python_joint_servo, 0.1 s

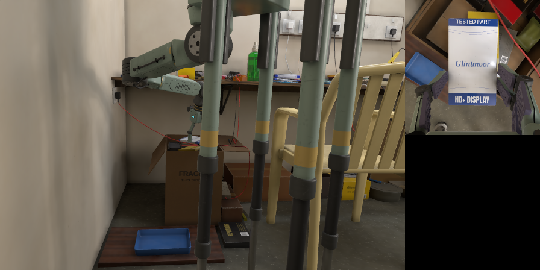R joints -4 78 103 105 120 76 -99, 587 -400 479, 22 -16 -96, -14 -98 13, 83. Torso joints 444. Camera -339 730 764, 61 -77 -18, -78 -62 3
arm.servo_j([-0.074, 1.362, 1.791, 1.827, 2.095, 1.319, -1.723])
arm.gripper.move(0.083)
torso.move(0.444)

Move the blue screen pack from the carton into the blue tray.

arm.servo_j([-0.087, 1.384, 1.797, 1.899, 2.142, 1.351, -1.787])
arm.gripper.move(0.075)
